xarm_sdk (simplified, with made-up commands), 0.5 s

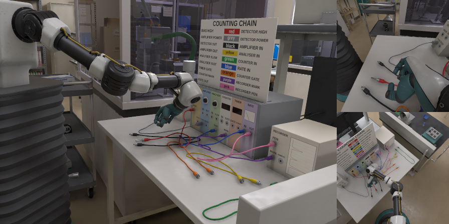R 313 -486 871, -42 35 -84, 71 70 -7, 15, tips 17 26 106, 18 68 108, 6 44 74, -10 40 66, -21 40 59. Base. Camera -703 -1078 1266, 85 45 -27, 47 -88 3
arm.set_servo_cartesian([313.4, -486.5, 870.8, -175.5, -33.0, 131.9])
arm.set_gripper_position(136)
arm.move_thumb(17.3, 25.7, 106.4)
arm.move_index(17.6, 68.5, 108.1)
arm.move_middle(6.4, 43.7, 74.1)
arm.move_ring(-10.3, 40.3, 66.2)
arm.move_little(-21.2, 39.6, 59.3)
base.move(0.0, 0.0, 0.0)

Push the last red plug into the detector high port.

arm.set_servo_cartesian([300.8, -491.1, 873.5, -179.3, -32.3, 135.4])
arm.move_thumb(17.3, 25.5, 106.4)
arm.move_index(17.6, 68.0, 108.0)
arm.move_middle(6.4, 43.7, 74.2)
arm.move_ring(-10.4, 40.3, 65.5)
arm.move_little(-21.0, 39.7, 58.9)
